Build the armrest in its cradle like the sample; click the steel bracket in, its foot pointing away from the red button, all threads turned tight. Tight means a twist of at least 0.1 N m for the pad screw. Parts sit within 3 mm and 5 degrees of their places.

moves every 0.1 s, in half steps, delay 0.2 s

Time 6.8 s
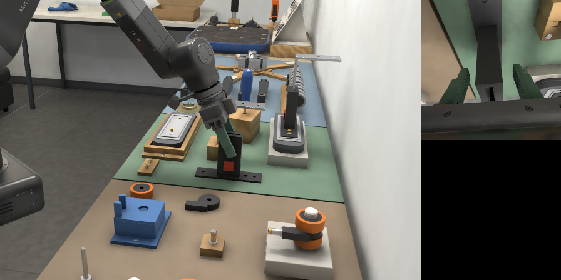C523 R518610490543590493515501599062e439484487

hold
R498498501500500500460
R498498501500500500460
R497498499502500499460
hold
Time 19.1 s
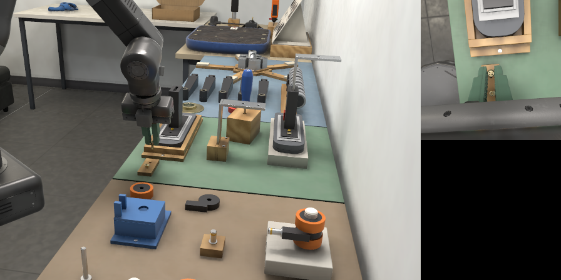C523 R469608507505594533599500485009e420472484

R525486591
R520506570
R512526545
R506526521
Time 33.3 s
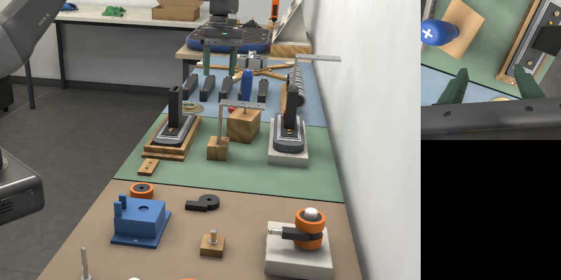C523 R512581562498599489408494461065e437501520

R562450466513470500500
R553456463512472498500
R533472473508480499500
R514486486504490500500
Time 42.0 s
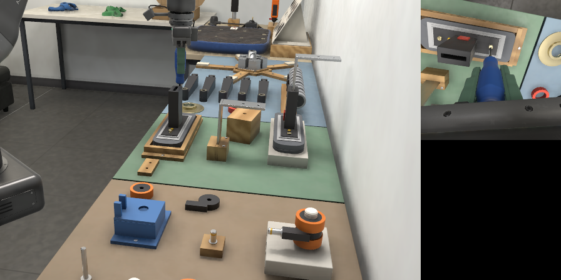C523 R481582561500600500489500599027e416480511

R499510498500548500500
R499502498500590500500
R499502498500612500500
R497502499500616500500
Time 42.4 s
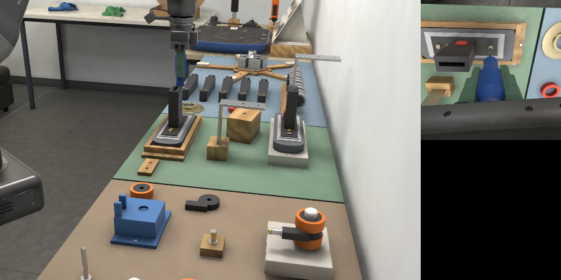C523 R482584561500600500523500597027e417481512

R497502499500618500500
R497502499500618500500
R497502499500618500500
R497502499502618499500
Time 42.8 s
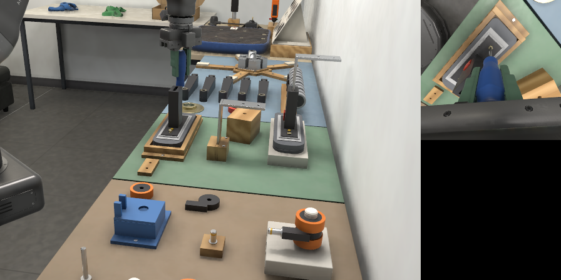C523 R481584561500600500589500546027e417481512

R497502499502618499500
R497502499502616499500
R497502499500616500500
R498502501500618500500
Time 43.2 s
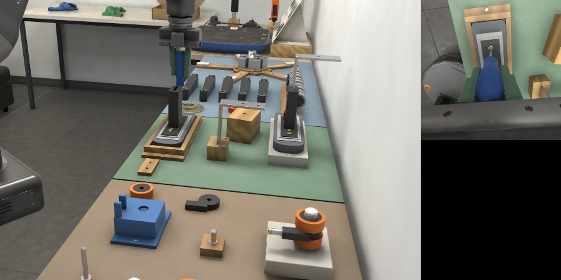C523 R481584561500600500593500463027e416481512

R498502501500618500500
R497502499502618499500
R497502499502618499500
R500502500500618500500
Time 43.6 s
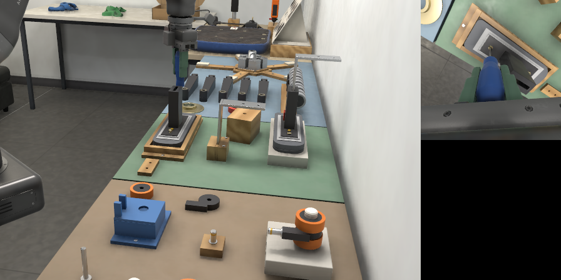C523 R481584561500600500532500405027e416481512

R500502500500618500500
R500502500499618498500
R500502500499616498500
R500502500499608498500
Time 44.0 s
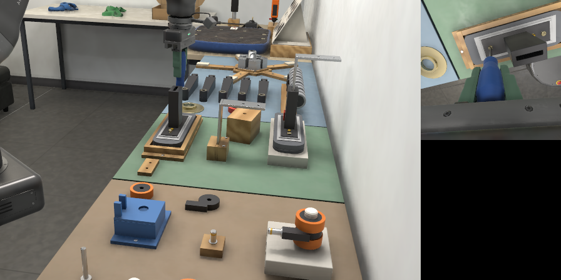C523 R481584561500600500448500414027e416481512

R499502498499570498500
hold
R499502498500506500500
hold
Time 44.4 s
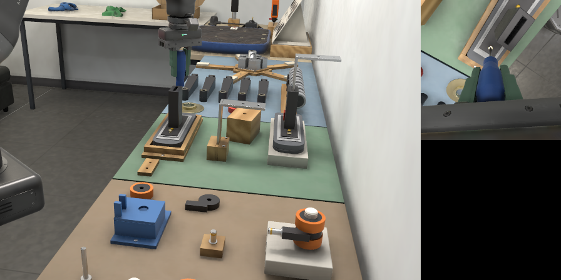C523 R481584561500600500413500451027e416481512

hold
R499494498499494498500
R499488498499484498500
R499488498500446500500
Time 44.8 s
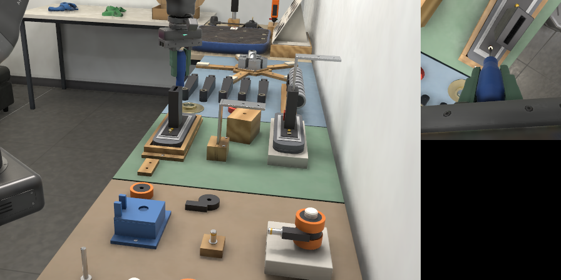C523 R481584561500600500413500450027e416481512

R497492499500408500500
R499496496500390500500
R499498496500386500500
R499498498500386500500
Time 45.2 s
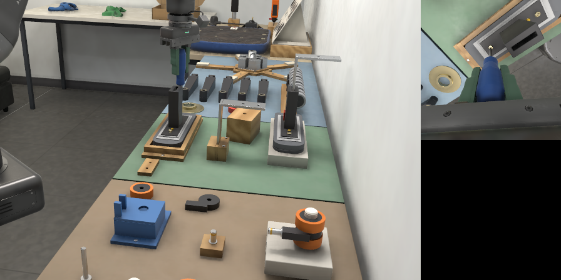C523 R481583561500600500454500411027e416480511

R499498498500386500500
R499498498500386500500
R499498498500386500500
R499498498500386500500
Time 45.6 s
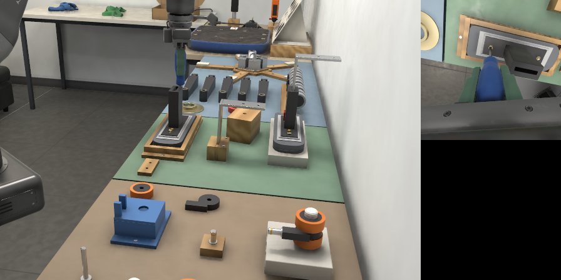C523 R481583561500600500536500407027e416480511

R499498498500386500500
R499498498500386500500
R501498497500386500500
R502498499500386500500
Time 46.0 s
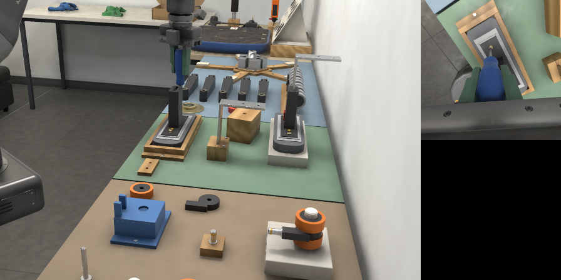C523 R481583561500600500594500466027e416480511

R500498500500386500500
R498500501500386500500
R497498499500386500500
R499498498500386500500
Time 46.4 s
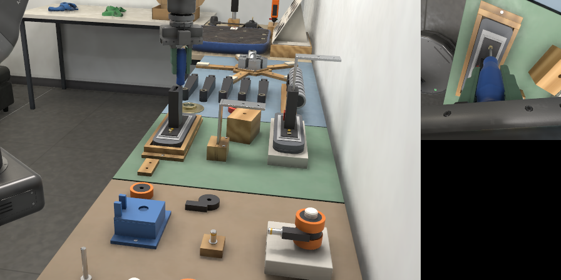C523 R481583561500600500588500547027e416481511

R500498500500384500500
R500498500502384499500
R497498499502386499500
R497498499500386500500
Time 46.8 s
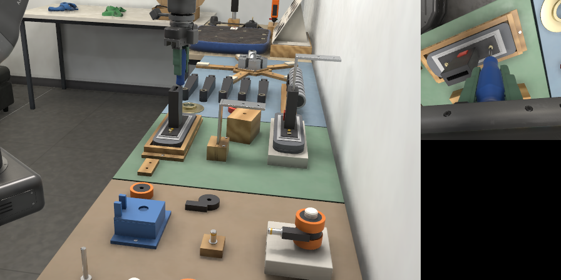C523 R482583561500600500522500598027e416481511

R498500501500394500500
R498506501500432500500
R497512499500482500500
R499510498500544500500
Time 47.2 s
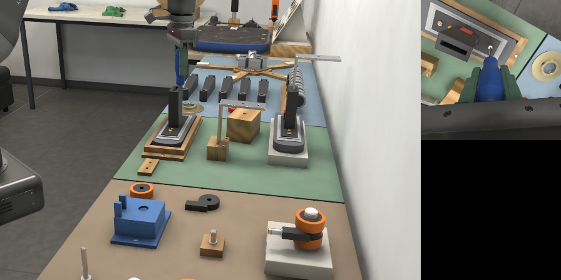C523 R481584561500600500453500588027e417481512

R499504498502592499500
R499504498500612500500
R499504498500616500500
R499504498500618500500
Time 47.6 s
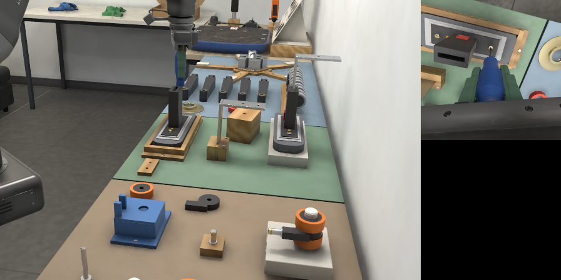C523 R482585561500600500504500600027e417481512

R499504496502618499500
R497504497502618499500
R497504499500616500500
R497504499500616500500
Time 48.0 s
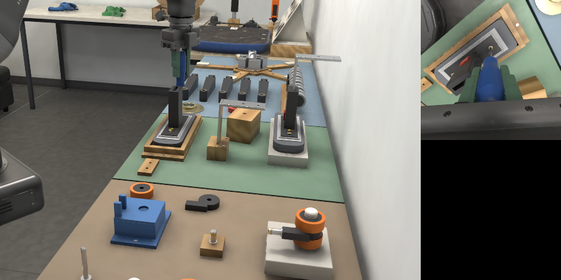C523 R481585561500600500578500562027e417481512

R497504499500618500500
R497504499502618499500
R497504499502618499500
R497504499502618499500
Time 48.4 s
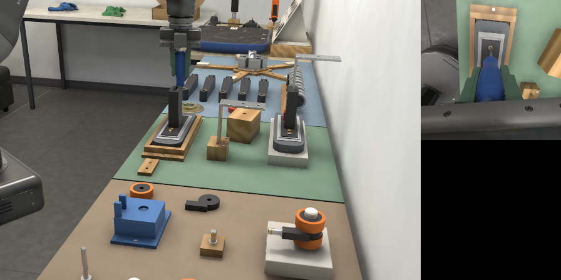C523 R481585561500600500598500482027e417481512

R498504501502618499500
R498504501500616500500
R498504501502616499500
R497504499502618499500
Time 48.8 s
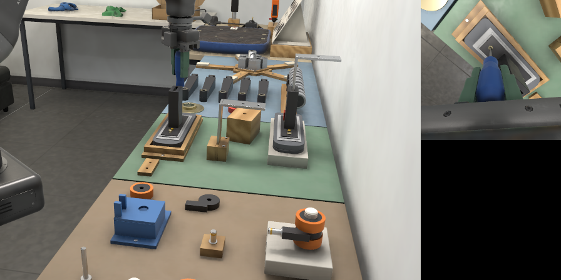C523 R481585561500600499551499414027e417481512

R500504500502618499500
R500504500500618500500
R500504500500618500500
R500504500502618499500
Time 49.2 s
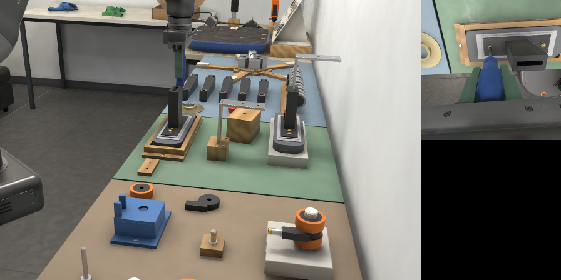C523 R481585561500600500468500405027e417481512

R499504498502610499500
R499504498499570498500
hold
R499502498500506500500
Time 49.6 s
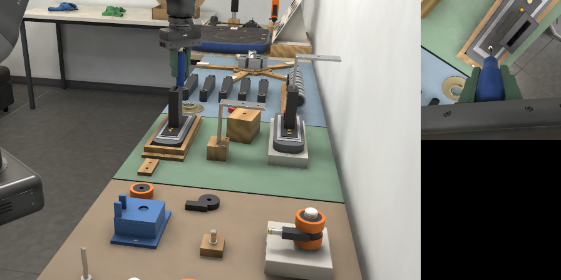C523 R481585561500600500414500450027e417481512

hold
hold
R497494499499496498500
R497488499499484498500
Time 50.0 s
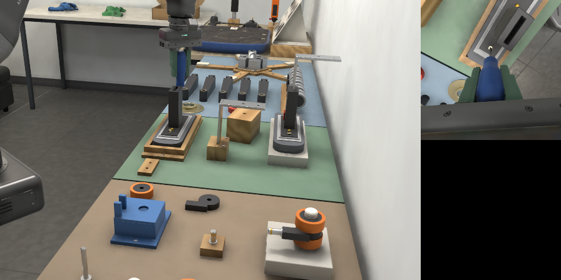C523 R481585561500600500412500452027e417481512

R499488498500446500500
R499494498500408500500
R499498498500390500500
R497498499500386500500
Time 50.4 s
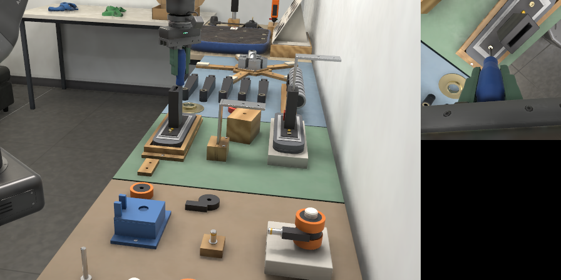C523 R481583561500600500437500423027e416481511

R499496496500386500500
R499498496500386500500
R499498498500386500500
R499498498500386500500
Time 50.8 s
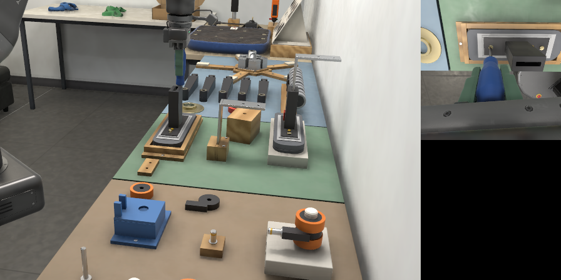C523 R481583561500600500516500401027e416480511

R501498497500386500500
R501498497500386500500
R499498498500386500500
R499498498500386500500
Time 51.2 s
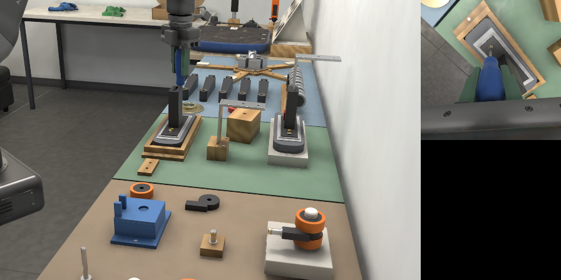C523 R481583561500600500585500447027e416480511

R500498500500386500500
R500498500500386500500
R500498500499386498500
R499498498499386498500
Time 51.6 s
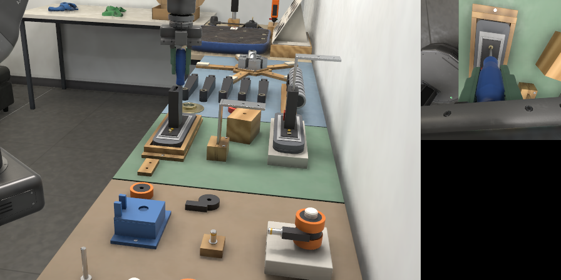C523 R481583561500600500596500528027e416481511

R497498499500384500500
R498498501500384500500
R500498500500386500500
R500500500500386500500
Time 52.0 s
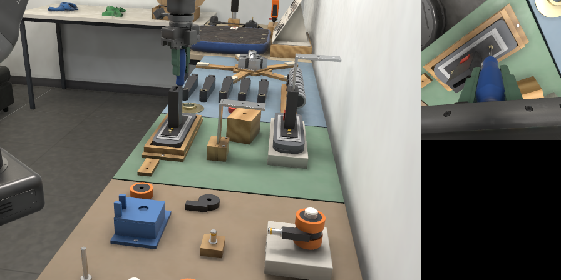C523 R481583561500600500542500591027e416481511

R498500501500386500500
R497500499500394500500
R497506499500432500500
R499512498500482500500
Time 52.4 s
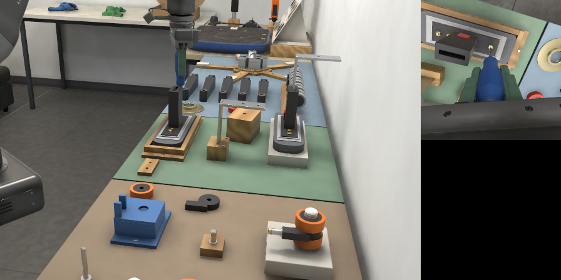C523 R481583561500600500462501592027e416481512

R499510498501544502500
R499504498500592500500
R499504498500612500500
R499504498500616500500
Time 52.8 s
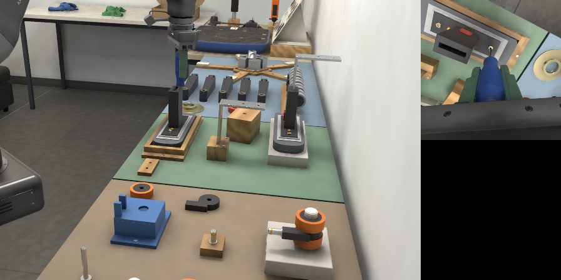C523 R482585561500600500483500599027e417481512

R499504498502618499500
R497504497502618499500
R497504499502618499500
R497504499500618500500
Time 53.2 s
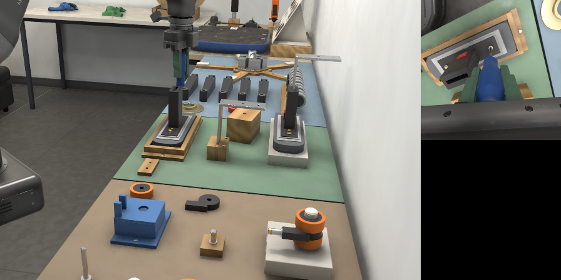C523 R482585561500600500563500577027e417481512

R497504499500618500500
R497504499502616499500
R497504499502616499500
R497504499502618499500
